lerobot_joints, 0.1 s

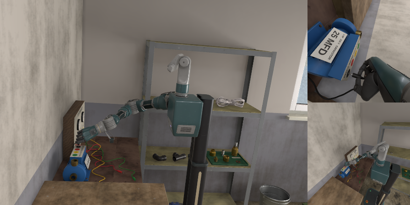R joints 66 40 -85 105 6 -49 5, 652 -51 189, 80 -32 -51, 39 92 2, 1, tips 17 34 106, 19 57 108, 6 45 63, -10 43 56, -22 42 51. Torso joints 746. Base. Camera 414 1512 851, -13 -96 -24, -99 11 8
{"j1.pos": 65.7, "j2.pos": 39.7, "j3.pos": -84.5, "j4.pos": 105.1, "j5.pos": 6.3, "j6.pos": -48.5, "j7.pos": 5.5, "grip.pos": 2, "thumb_x.pos": 17.2, "thumb_y.pos": 34.3, "thumb_z.pos": 106.4, "index_x.pos": 18.5, "index_y.pos": 56.7, "index_z.pos": 108.4, "middle_x.pos": 6.5, "middle_y.pos": 44.9, "middle_z.pos": 62.8, "ring_x.pos": -10.4, "ring_y.pos": 42.5, "ring_z.pos": 56.0, "little_x.pos": -21.6, "little_y.pos": 41.6, "little_z.pos": 51.3, "t1.pos": 746.3, "forward.pos": 0.0, "left.pos": 0.0, "turn_left.pos": 0.0}

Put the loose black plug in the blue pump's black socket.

{"j1.pos": 65.0, "j2.pos": 39.5, "j3.pos": -84.5, "j4.pos": 104.7, "j5.pos": 5.4, "j6.pos": -48.2, "j7.pos": 5.8, "grip.pos": 0, "thumb_x.pos": 17.9, "thumb_y.pos": 39.8, "thumb_z.pos": 103.9, "index_x.pos": 19.6, "index_y.pos": 50.9, "index_z.pos": 105.5, "middle_x.pos": 6.5, "middle_y.pos": 45.0, "middle_z.pos": 62.7, "ring_x.pos": -10.5, "ring_y.pos": 42.2, "ring_z.pos": 56.0, "little_x.pos": -21.1, "little_y.pos": 41.5, "little_z.pos": 51.3, "t1.pos": 746.3, "forward.pos": 0.1, "left.pos": 0.1, "turn_left.pos": 0.0}
